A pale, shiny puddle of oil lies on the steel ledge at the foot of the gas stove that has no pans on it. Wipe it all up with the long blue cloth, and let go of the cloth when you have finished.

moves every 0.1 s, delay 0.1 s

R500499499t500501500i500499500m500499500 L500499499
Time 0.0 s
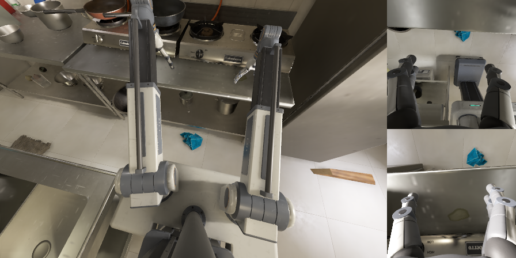C560 R582633403500600500402500521126t500425646i512574647m488574647e577579379 L455609405499600500598500479126t500575645i512426647m488426647e457557382

R497499496t500509500i500491500m500491500 L499499497501500500500
R493499491500499500500t500512500i500488500m500488500 L499498493
R485499481501498500500t500511500i500489500m500489500 L497498485503500499500
R477500471501497500500t500508499i500490499m500490499 L495499477505500499500
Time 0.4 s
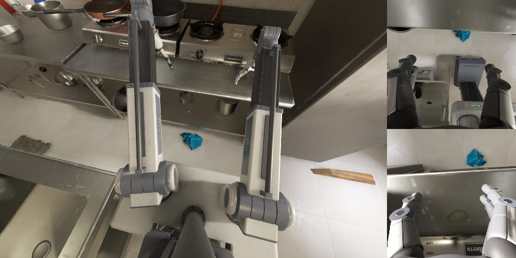C560 R580634401500600500402500520112t500435646i512564647m488564647e576579377 L455609404500600501598501479126t500575645i512426647m488426647e457557381

R470502462502496500500t500507500i500490500m500490500 L494499472507500499500
R465504458502494500500t500506500i500496500m500496500 L494499471507500499500
R462510459502494500500t500506500i500496500m500496500 L495498475505500498500
R460519464501494501500t500499501i500496500m500496500 L496499482503500499500
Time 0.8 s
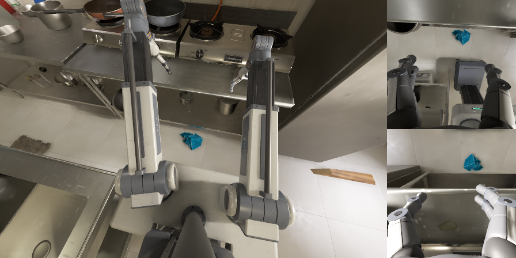C560 R568635386500600503401500514095t500443646i512555647m488555647e566581363 L452609394501600510598501480126t500575645i512426647m488426647e455559367

R462531474501494501500t500509501i500487500m500487500 L498499491502500499500
R465540483501494501500t500502500i500499500m500499500 L499499496501500500500
R468546491502494500500t500509499i500494500m500494500
R470549497502494500500t500498499i500505500m500505500
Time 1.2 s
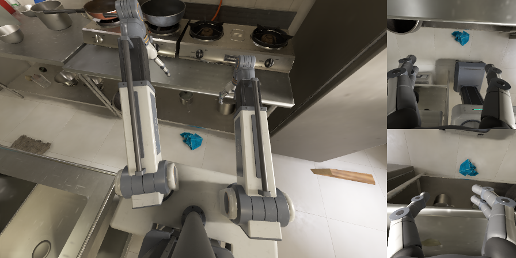C560 R553649376499600505400499506083t500448646i512548647m488548647e554591350 L452609390502599512598500479126t500575645i512426647m488426647e454559361

R473550501502494501500t500498499
R475551504501495501500
R476552505501495501500
R476552507502495500500
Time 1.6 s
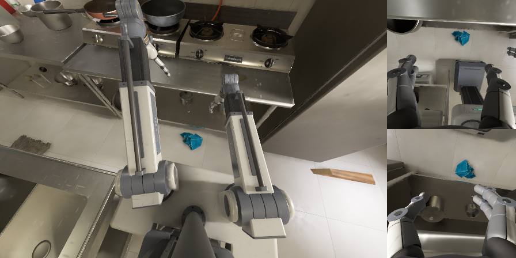C560 R542670377499600506400499498087t500447645i512551647m488551647e545608348 L452609390502599512598500479126t500575645i512426647m488426647e454559361

R477552507502495501500
R477552508502495501500
R478552509502495501500
R478552510502495500500
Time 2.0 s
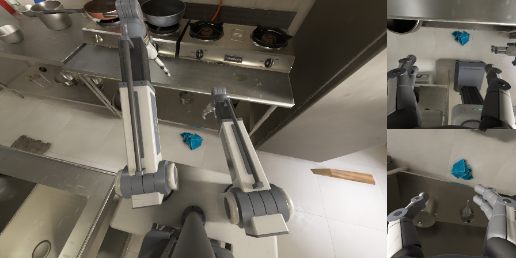C560 R532692381497600508400498491088t500447645i512551647m488551647e538625350 L452609391502599512598500479126t500575645i512426647m488426647e454559361

R479552510502495501500
R479552511502495501500
R479552511502496501500
R479552512501496501500
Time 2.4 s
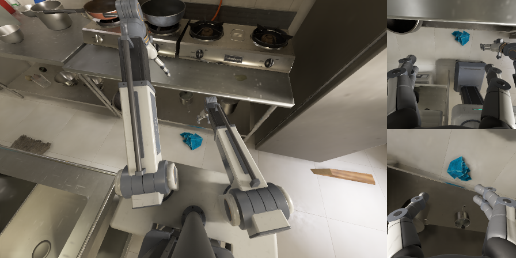C560 R524713385496599510401498484088t500447645i512551647m488551647e531643355 L452609391502599512598500479126t500575645i512426647m488426647e454559361

R480552512501496501500
R480552512502495501500
R480550511502495501500
R482546510502496501500
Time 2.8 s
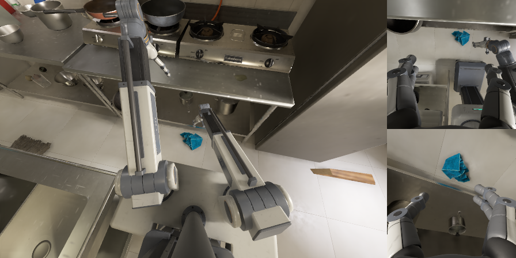C560 R515735390494599512403497478088t500447645i512551647m488551647e524662360 L452609391502599512598500479126t500575645i512426647m488426647e454559361

R486535508501497500500
R490523505501498500500
R495511503
R498504501
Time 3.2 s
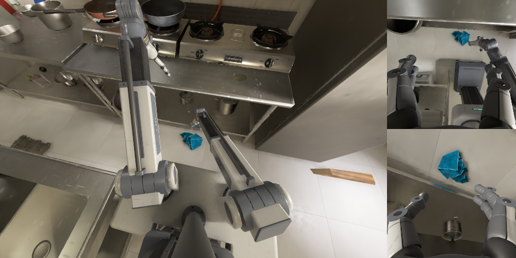C560 R510749394494599513404497474088t500447645i512551647m488551647e519677364 L452609391502599512598500479126t500575645i512426647m488426647e454559361

hold
hold
hold
hold
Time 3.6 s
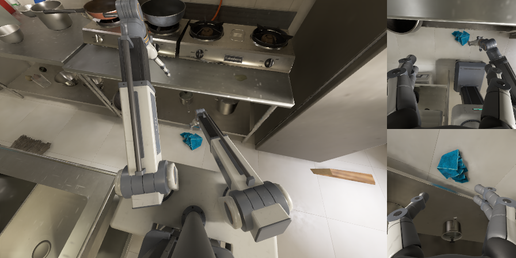C560 R510749394494599513404497474088t500447645i512551647m488551647e519677364 L452609391502599512598500479126t500575645i512426647m488426647e454559361

hold
R501497499 L501497498
hold
hold
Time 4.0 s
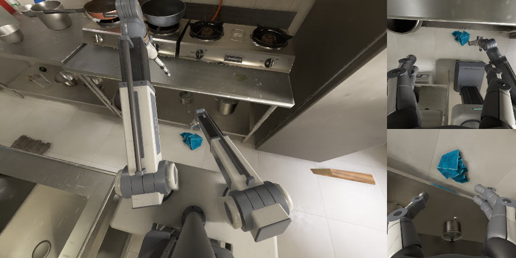C560 R510749394494599513404497474088t500447645i512551647m488551647e519677364 L452608390502599512598500479126t500575645i512426647m488426647e454559361

hold
L500499499
R500501500 L500501499
R500504500e500505500 L500504499e500506500
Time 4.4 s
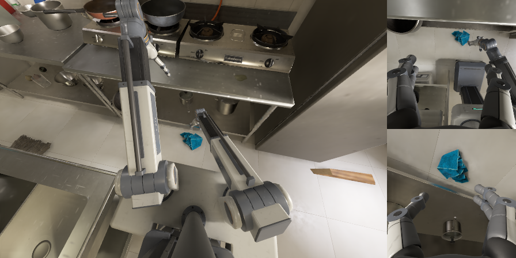C560 R510749394494599513404497474088t500447645i512551647m488551647e519677364 L452608390502599512598500479126t500575645i512426647m488426647e454559361

R500508499e500510500 L500508499e499509500
R500512499e500514499 L500512499e500514500
R500516499e500517500 L500515499e500517501
R500519500e500520500 L500519499e500520500
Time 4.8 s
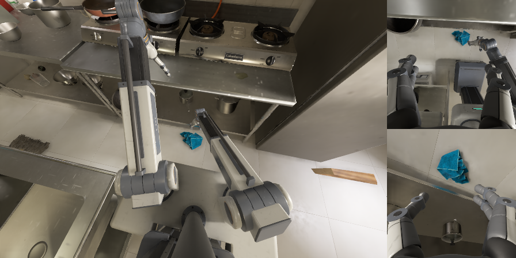C560 R510748394494599513403497474088t500447645i512551647m488551647e519675364 L452608390502599512598500479126t500575645i512426647m488426647e454558361

R500522500e500523501 L500523499e500523500
R500525500e500526500 L501525499e500526500
R500523499e500524500 L501522500e500523500
R500521499e500522500 L501520500e500522500
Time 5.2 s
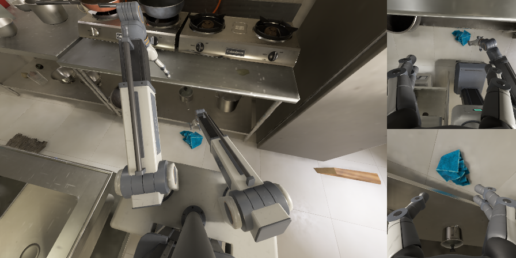C560 R510751394494599513404497474088t500447645i512551647m488551647e519677364 L452610390502599512598500479126t500575645i512426647m488426647e454560360

R500521500e500522500 L500521499e500523500
R500521500e500522500 L500521499e500523499
R500522500e500524500 L500523499e500524499
R500523499e500524500 L500523499e500524500
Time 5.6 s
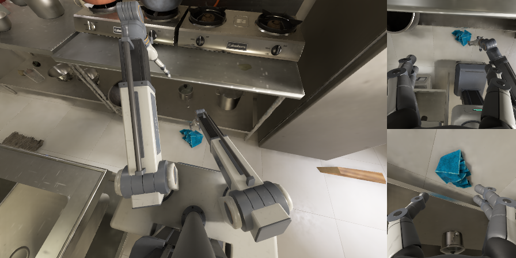C560 R510750394494599513404497474088t500447645i512551647m488551647e519678364 L452610390502599512598500479126t500575645i512426647m488426647e454560361

R500521500e500522500 L500521499e500523500
R500521500e500522500 L500520499e500522500
R500520500e500522500 L500520499e500522500
R500522499e501523500 L501522499e500523500
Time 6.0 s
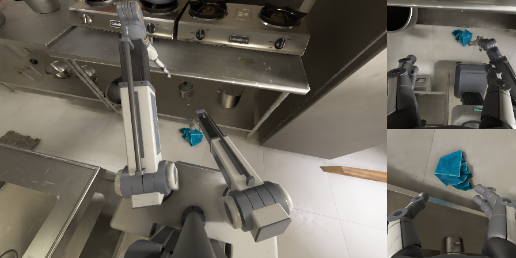C560 R510751394494599513404497474088t500447645i512551647m488551647e519678364 L452610390502599512598500479126t500575645i512426647m488426647e454561361

R500519499e501520500 L501519499e500521500
R500520500e501522500 L500520499e500522500
R500522500e500523500 L500522499e499524500
R500522500e500523500 L500522499e500524500
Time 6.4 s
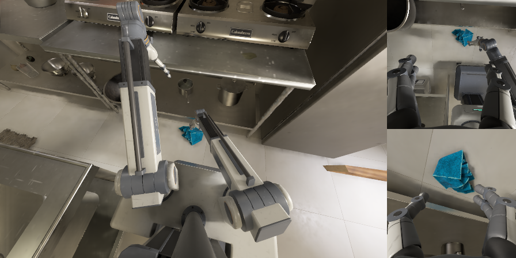C560 R510750394494599513404497474088t500447645i512551647m488551647e519677364 L452610390502599512598500479126t500575645i512426647m488426647e454559361

R500521499e501522500 L501520499e500522500
R500521500e501523500 L500521499e500523500
R500523500e501524500 L500523500e500524500
R500521500e501523500 L500522500e500523500
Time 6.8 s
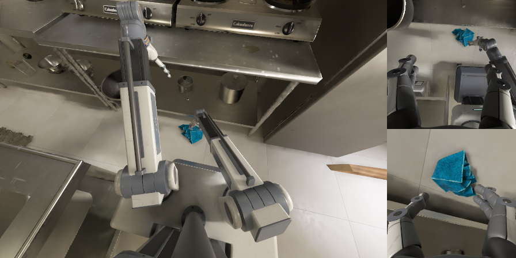C560 R509750394494599513404497474088t500447645i512551647m488551647e519677364 L452610390502599512598500479126t500575645i512426647m488426647e454559360

R501521499e501523500 L500521499e500523500
R500522500e501523500 L500522499e501524500
R500522500e500524500 L500522499e500523500
R500522500e500523500 L501521499e500523500
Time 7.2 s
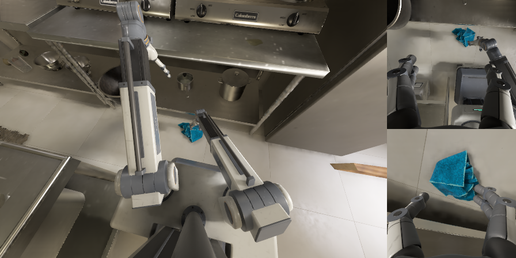C560 R510750394494599513404497474088t500447645i512551647m488551647e519677364 L452610390502599512598500479126t500575645i512426647m488426647e454559361

R500521499e500522500 L501521499e500522500
R500519500e500520500 L500519499e501521500
R500518500e500519500 L500518500e500520500
R500520500e500522500 L500520499e500522500
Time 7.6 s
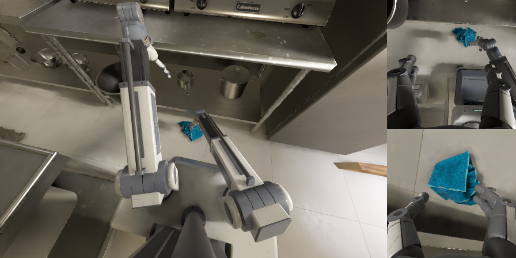C560 R510751394494599513404497474088t500447645i512551647m488551647e519677364 L452610390502599512598500479126t500575645i512426647m488426647e454560360

R500522500e500524500 L500522499e500524500
R500523500e500524500 L500523499e500525500
R500523500e500524500 L500523500e500524500
R500522499e501523500 L500521500e500523500
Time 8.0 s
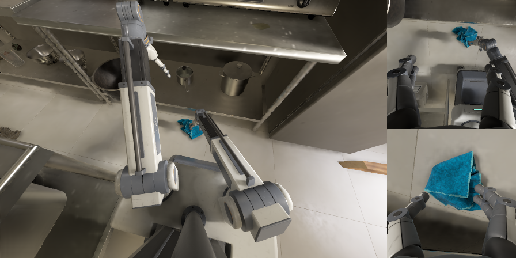C560 R510750394494599513404497474088t500447645i512551647m488551647e519677364 L452610390502599512598500479126t500575645i512426647m488426647e454559361

R500519500e501520499 L500518499e501521500
R500514500e501516500 L501514499e500516500
R500510500e500512500 L501511499e500513500
R500507499e500509499 L500507500e500509501
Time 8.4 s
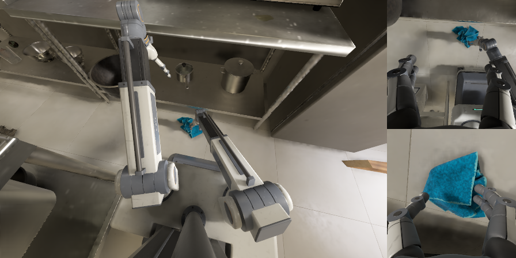C560 R510749394494599513404497474088t500447645i512551647m488551647e519677364 L452609390502599512598500479126t500575645i512426647m488426647e454560361

R500503500 L500503500
hold
hold
hold
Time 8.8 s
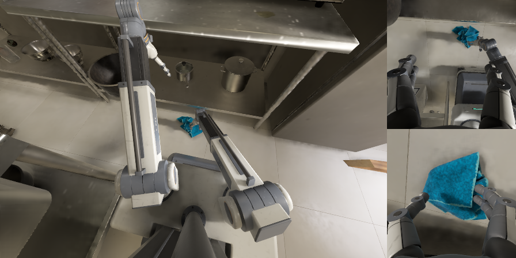C560 R510749394494599513404497474088t500447645i512551647m488551647e519677364 L452608390502599512598500479126t500575645i512426647m488426647e454559361

hold
R500500500 L500499499
R500507500
R499517500
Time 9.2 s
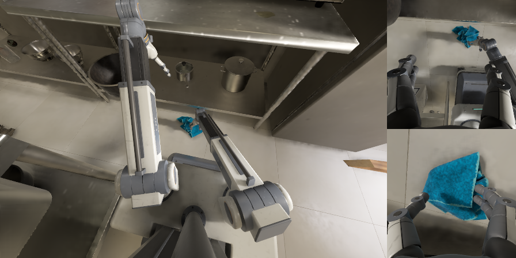C560 R510750394494599513404497474088t500447645i512551647m488551647e519678364 L452608390502599512598500479126t500575645i512426647m488426647e454559361

R499523501
R499522501
R500519501
R500516500
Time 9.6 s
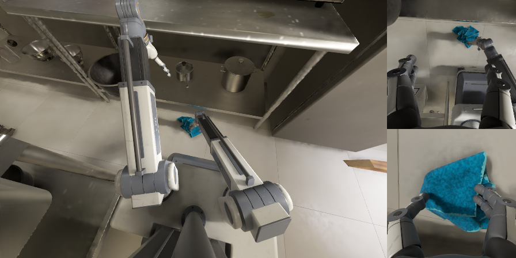C560 R509758394494599513403497474088t500447645i512551647m488551647e519684365 L452608390502599512598500479126t500575645i512426647m488426647e454559361

R499512501
R499508501
R500506500
hold
